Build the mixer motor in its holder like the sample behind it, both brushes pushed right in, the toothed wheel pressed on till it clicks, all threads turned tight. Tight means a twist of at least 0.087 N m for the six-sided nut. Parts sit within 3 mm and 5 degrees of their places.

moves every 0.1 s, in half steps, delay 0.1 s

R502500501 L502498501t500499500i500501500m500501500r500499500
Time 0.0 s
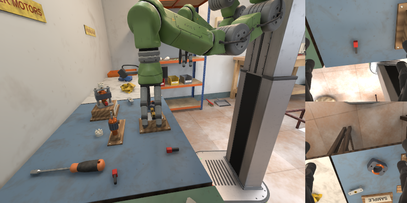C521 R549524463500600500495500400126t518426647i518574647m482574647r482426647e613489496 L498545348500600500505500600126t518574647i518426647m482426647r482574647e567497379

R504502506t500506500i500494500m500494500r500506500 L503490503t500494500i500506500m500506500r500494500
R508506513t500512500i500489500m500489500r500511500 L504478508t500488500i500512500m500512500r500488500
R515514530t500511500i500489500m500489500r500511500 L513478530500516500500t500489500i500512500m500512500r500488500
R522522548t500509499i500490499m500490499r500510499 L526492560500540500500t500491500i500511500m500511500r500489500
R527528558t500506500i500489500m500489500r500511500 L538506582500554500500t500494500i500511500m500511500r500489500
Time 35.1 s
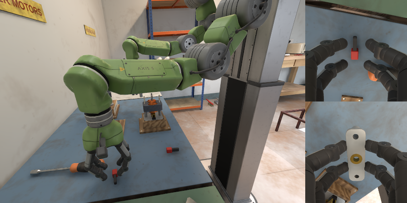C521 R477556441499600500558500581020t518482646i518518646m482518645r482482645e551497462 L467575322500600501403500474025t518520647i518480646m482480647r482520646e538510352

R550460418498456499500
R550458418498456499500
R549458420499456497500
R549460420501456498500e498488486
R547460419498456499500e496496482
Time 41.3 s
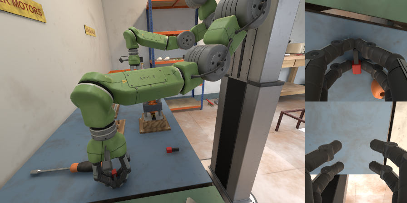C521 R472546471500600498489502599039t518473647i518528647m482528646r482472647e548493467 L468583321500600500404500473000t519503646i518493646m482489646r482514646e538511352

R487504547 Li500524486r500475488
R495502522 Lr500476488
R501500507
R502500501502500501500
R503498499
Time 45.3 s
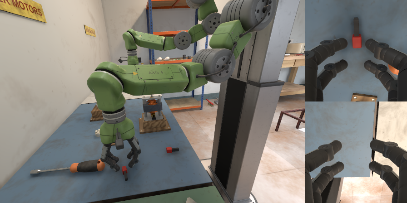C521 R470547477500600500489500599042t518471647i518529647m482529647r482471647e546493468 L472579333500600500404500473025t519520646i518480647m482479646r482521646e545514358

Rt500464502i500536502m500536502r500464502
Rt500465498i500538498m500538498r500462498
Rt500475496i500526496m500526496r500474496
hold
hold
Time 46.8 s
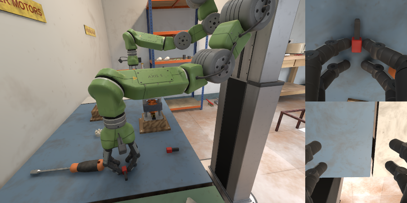C521 R470547477500600500489500599092t518444647i518552647m482551647r482448647e546493468 L472583333500600500406500466012t519514647i518486647m482485646r482514647e545514357

Rt500508500i500489495m500488493r500512495 Lt500501500i500501499m500504500r500495500
Rt500508500i500488489m500487487r500512489 Lm500504500r500495500
Rt500508498i500487485m500488487r500513485 Lm500504500r500495500
Rt500509495i500489489m500490491r500511489 Lm500504500r500495500
Rt500509491i500490494m500490496r500510494 Li500499500m500505500r500496500
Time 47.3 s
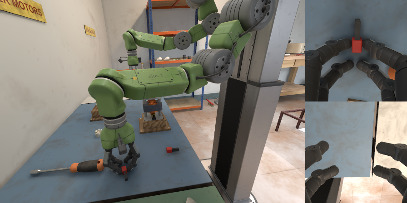C521 R470547477500600500489500599058t518457645i518531632m482530632r482469632e546493468 L472583333500600500406500466013t519515646i518486646m482491646r482507647e545514357

Rt500510488i500490499m500491499r500510499 Lm500505500r500497500
Rt500511489i500488500m500493500r500511500 Lt500496498i500506498m500506497r500494497
Rt500509493i500495500m500495500r500505500 Lt500482492i500525488m500524486r500475485
Rt500508497i500495500m500495500r500505500 L502500501t500471484i500540475m500538472r500461471
Rt500507499 Lt500468480i500543468m500542465r500457464
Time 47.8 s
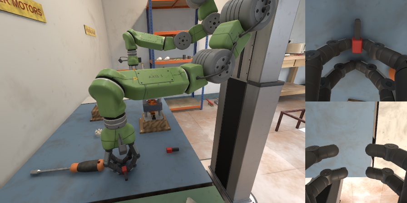C521 R470547477500600500489500599031t518473631i518520631m482520631r482480631e546493468 L472583333500600500406500466008t519513645i518489645m482494645r482504645e545514357

Rt500506500
Rt500505500
Rt500505500 Li500543468m500541466
Rt500502499i500497498m500497498r500503498 Lt500470481
Rt500501500i500500499m500499500r500500499 L502486501
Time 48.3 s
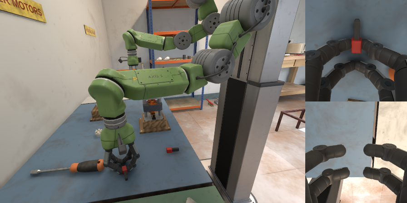C521 R470547477500600500489500599020t518481631i518517631m482517630r482483631e546493468 L472583333500600500406500466007t519512645i518489645m482494645r482503645e545514357

Rt500502500m500501500 L501472503
Rm500501501r500499501 L492456523
L482444547500502500500
L470444570500506500500
L467452584501506498500
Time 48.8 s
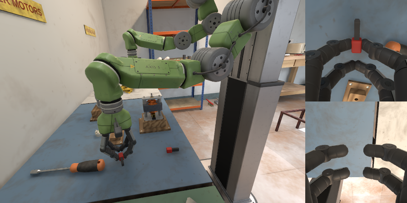C521 R470546477500600500489500599019t518483631i518517630m482517631r482483631e546493468 L468572342499600500405499468007t519512645i518489645m482494645r482503645e543513360

L463458591501506498500
L462458590500506500500
L465456592500506500500
L471456593502506501500
L481454592502506501500
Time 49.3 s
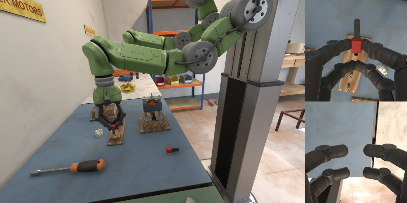C521 R470547477500600500489500599019t518483631i518517630m482517631r482483631e546493468 L458560367500600499404499474007t519512645i518489645m482494645r482503645e535507367

L495452595503506499500
L510450593501508498500
L523450589500508500500
L540452584502506501500
L553452580502506501500
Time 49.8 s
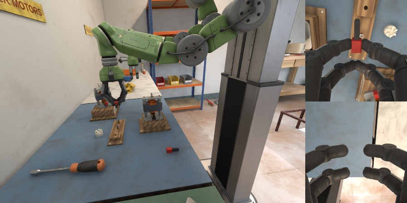C521 R470547478500600500489500599019t518483631i518517630m482517631r482483631e546493468 L461547392499600500402499480007t519512645i518489645m482494645r482503645e536503376

R503498499e497498501 L564454572501506498500e529500522
Re497500501 L572458565501506498500e536490517
L578468561501508498500
L583482562501508498500
L580512558501506498500
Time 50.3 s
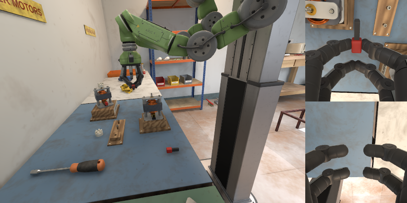C521 R470547478500600500489500599019t518483631i518517630m482517631r482483631e546493468 L481538410499600500401499486007t519512645i518489645m482494645r482503645e548501380

L574540552501506498500
L559570538
L540590523501502498500
L522598509
L512596502
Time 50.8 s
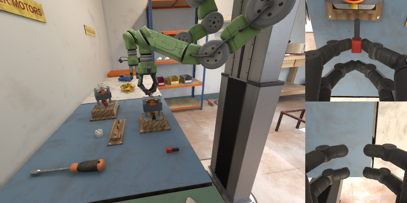C521 R470547478500600500489500599019t518483631i518517630m482517631r482483631e546493468 L494557420500600499401500489007t519512645i518489645m482495645r482503645e557510379

L507574499
L504548497
L502522496
hold
L503500499
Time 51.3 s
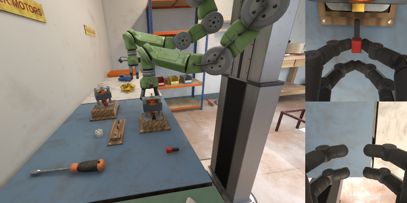C521 R470547478500600500489500599019t518483631i518517630m482517631r482483631e546493468 L494569420500600500401500489007t519512645i518489645m482494645r482503645e559513378

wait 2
L501498498
L500498496
L503498495
L503498495
hold
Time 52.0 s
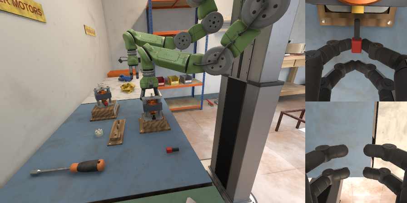C521 R470547478500600500489500599019t518483631i518517630m482517631r482483631e546493468 L495569419500600500401500489007t519512645i518489645m482494645r482503645e560513378

hold
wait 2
L504500497
L502500496
hold
hold
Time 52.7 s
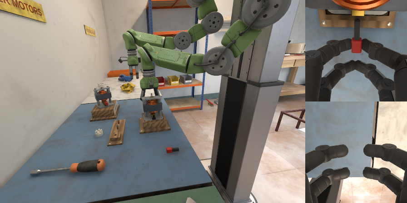C521 R470547478500600500489500599019t518483631i518517630m482517631r482483631e546493468 L494569419500600500401500489007t519512645i518489645m482494645r482503645e560513377

hold
L503500504
L501500507
L501498507
L502498505
hold
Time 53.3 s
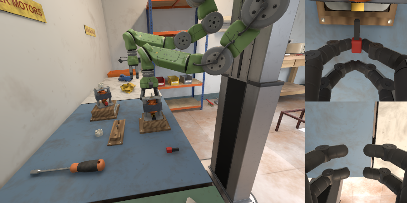C521 R470547478500600500489500599019t518483631i518517630m482517631r482483631e546493468 L494569420500600500401500489007t519512645i518489645m482494645r482503645e559513378

hold
hold
L502500496500502500500
L502502492497502501500
L503500490497502501500
L503500490
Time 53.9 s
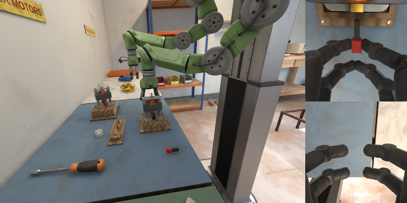C521 R470547478500600500489500599019t518483631i518517630m482517631r482483631e546493468 L494569419500600499400499490007t519512645i518489645m482494645r482503645e559513378

hold
hold
L503498499
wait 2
L502498496
L503498495
L505498491
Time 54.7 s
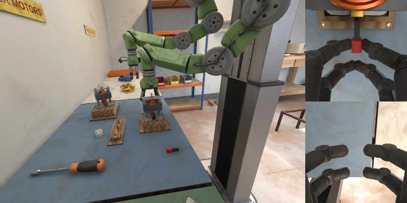C521 R470547478500600500489500599019t518483631i518517630m482517631r482483631e546493468 L494569418500600499400499491007t519512645i518489645m482494645r482503645e560513377

L505498487
L504498484
L503500481
L504502475
L506502467t500470482i500543467
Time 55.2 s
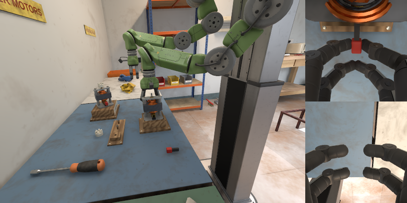C521 R470547478500600499489501599019t518483631i518517630m482517631r482483631e546493468 L495569416499600500400499491007t518512645i518489645m482494645r482503645e561514376

L505502464
L506502463
L507502465497500501500
L505502469
hold
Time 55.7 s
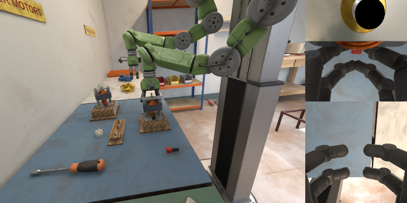C521 R470547478500600499489501599019t518483631i518517630m482517631r482483631e546493468 L495569411499600500400499491007t518512645i518489645m482494645r482503645e564514374

hold
hold
hold
L505502478
L504502475
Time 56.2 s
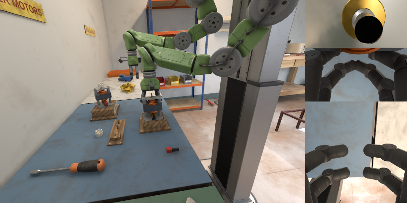C521 R470547478500600499489501599019t518483631i518517630m482517631r482483631e546493468 L495569410499600500400499490007t517512645i518489645m482494645r482503645e564514373

L505504473
L505504473
hold
L505506473
hold
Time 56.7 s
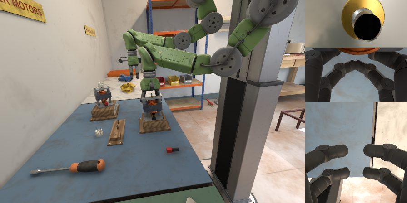C521 R470547478500600499489501599019t518483631i518517630m482517631r482483631e546493468 L495568410499600500400499490007t517512645i518489645m482494645r482503645e564514373

hold
L506506471
L505506469
L506506467
L507506465
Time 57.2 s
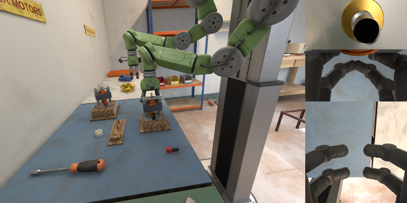C521 R470547478500600499489501599019t518483631i518517630m482517631r482483631e546493468 L495568410498600501400499490007t516512645i518489645m482494645r482503645e565514373

hold
hold
hold
L505508482
L503510495t502476487i500535479m500534477r500466476
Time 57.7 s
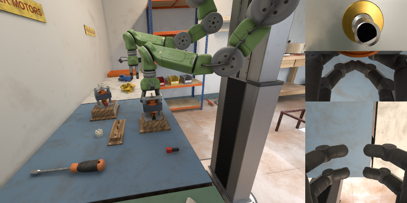C521 R470547478500600499489501599019t518483631i518517630m482517631r482483631e546493468 L495568409499600500400499490007t516512645i518489645m482494645r482503645e565514373

L503506504t501491497i500513495m500513494r500487494
L503502508t499500500i500500501m500500501r500501500
Lt499501500i500499500m500499500
L503500504t499501499i500499499m500499499r500501499
Lt500501499i500498499m500498499r500501499
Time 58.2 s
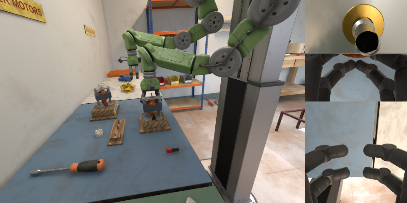C521 R470547477500600500488500599019t518483631i518517630m482517631r482483631e546493468 L495569410499600499400499490012t516515646i518487646m482492646r482506646e563514374

Lt501505500i500495500m500493500r500506500
Lt502508501i500493501m500490501r500512501
Li500495501m500491501r500512501
L501498498t501502501m500494501
L501486498m500496500r500505500
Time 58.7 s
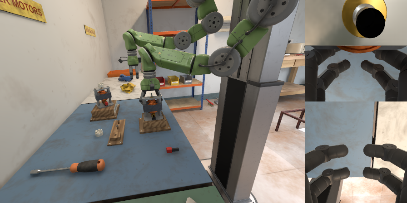C521 R470547478500600500489500599019t518483631i518517630m482517631r482483631e546493468 L495569411499600499400499491026t518522646i518480646m482482647r482518646e563514374

L502470501t500498500i500499500
L501442503
L498418499
L491402491
L483400480500496500500
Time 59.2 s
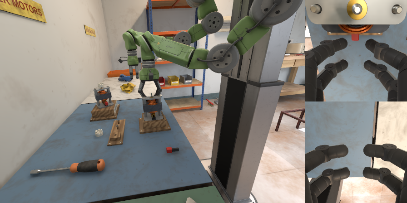C521 R470547478500600500489500599019t518483631i518517630m482517631r482483631e546493468 L494552411499600499400498491025t518520646i518480647m482480646r482521646e561509375

L468414463500480500500
L454438442501460498500
L443472427501450498500
L441506419500448500500
L445530415500448500500
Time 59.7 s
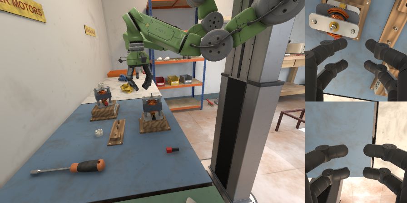C521 R470547478500600500489500599019t518483631i518517630m482517631r482483631e546493468 L481540395500600500410500457025t518520646i518480647m482480646r482521646e552501374

L454540415500448500500
L474546412499446502500
L496550410499444502500
L521554412499444502500
L545552419499444502500
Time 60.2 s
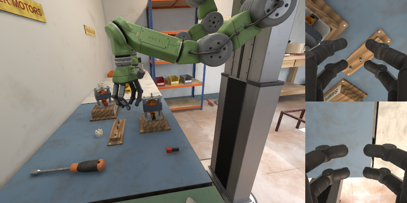C521 R470547478500600500489500599019t518483631i518517630m482517631r482483631e546493468 L476552371500600500442500418025t518520646i518480646m482480646r482521646e552505368

L564548430499448502500
L574542437499452502500
L581540441498454499500
L582540443498456499500
L577544448500458500500
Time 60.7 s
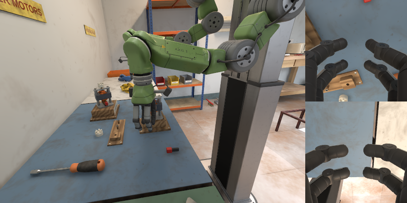C521 R470547478500600500489500599019t518483631i518517630m482517631r482483631e546493468 L496564354500600500484500401025t518520646i518480646m482480646r482521646e571510367

L569546455500462500500
L544542471498476499500
L520534488
L506520497
hold
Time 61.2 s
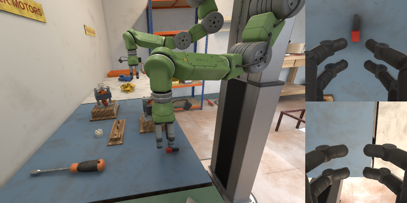C521 R470547477500600500489500599019t518483631i518517630m482517631r482483631e546493468 L505574347500600500503500400025t518520646i518480646m482480646r482521646e579512369

hold
hold
hold
hold
L502510501
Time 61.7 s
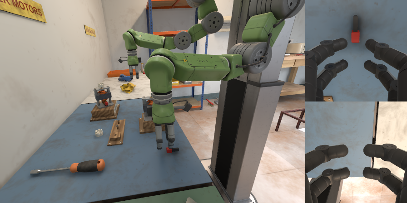C521 R470547477500600500489500599019t518483631i518517630m482517631r482483631e546493468 L506574347500600500503500400025t518520646i518480646m482480646r482521646e579512369

L504524502500498500500
L504532502
L502532501t500498500i500503500m500502500r500498500
L502526501t500496500i500505500m500505500r500495500
L502518501t500496500
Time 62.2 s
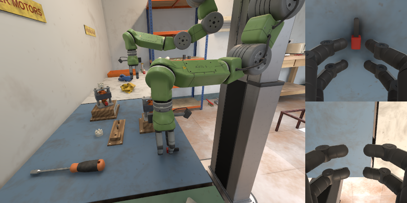C521 R470547477500600500489500599019t518483631i518517630m482517631r482483631e546493468 L506582348501600500504500400021t518518646i518482647m482481646r482519646e579513369

L500508500t500496500i500505500m500505500r500495500
Lt500496500i500505500m500505500r500495500
Lt500496500i500505500m500505500r500495500
Lt500496500i500505500m500505500r500495500
Lt500501500i500500499m500505500r500495500
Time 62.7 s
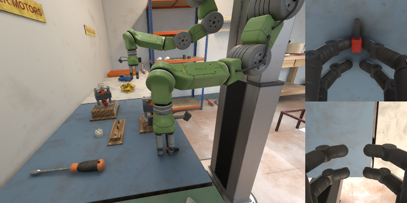C521 R470547478500600500489500599019t518483631i518517630m482517631r482483631e546493468 L506583348500600500504500400012t518514647i518486647m482489647r482512647e579514369

L503502499m500505500r500495500
Li500500499m500505500r500495500
Lm500505500r500495500
Lt500486494i500518492m500517491r500483491
Lt500474486i500535480m500533477r500467477
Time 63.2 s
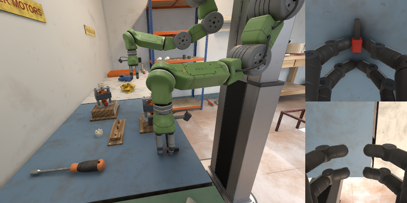C521 R470547478500600500489500599019t518483631i518517630m482517631r482483631e546493468 L506583347500600500504500400010t518514646i518488646m482494647r482506647e579514369

Lt500466478i500544467m500542463r500458463
Lt500468480m500541465r500459465
L502496501i500543468r500459466
L502482501m500540466
L501468503499496502500
